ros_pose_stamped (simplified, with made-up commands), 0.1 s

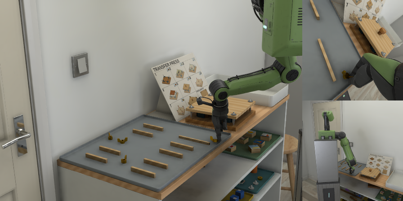R 205 -297 25, -5 31 -95, -19 -94 -29, 0, tips 15 40 124, 16 55 125, 6 44 72, -10 40 64. Base. Camera 631 1408 766, -8 -95 -31, -100 9 -2
pose: {position: {x: 0.2055, y: -0.2972, z: 0.0248}, orientation: {x: -0.983, y: 0.090, z: 0.038, w: 0.153}}
gripper: {position: 0.0000}
thumb: {thumb_x: 0.0149, thumb_y: 0.0397, thumb_z: 0.1239}
index: {index_x: 0.0162, index_y: 0.0550, index_z: 0.1253}
middle: {middle_x: 0.0063, middle_y: 0.0438, middle_z: 0.0719}
ring: {ring_x: -0.0098, ring_y: 0.0405, ring_z: 0.0638}
base: {forward: 0.0000, left: 0.0000, turn_left: 0.000}

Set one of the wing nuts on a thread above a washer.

pose: {position: {x: 0.2055, y: -0.2971, z: 0.0248}, orientation: {x: -0.983, y: 0.091, z: 0.038, w: 0.153}}
thumb: {thumb_x: 0.0158, thumb_y: 0.0473, thumb_z: 0.1223}
index: {index_x: 0.0171, index_y: 0.0470, index_z: 0.1235}
middle: {middle_x: 0.0063, middle_y: 0.0437, middle_z: 0.0689}
ring: {ring_x: -0.0098, ring_y: 0.0405, ring_z: 0.0608}
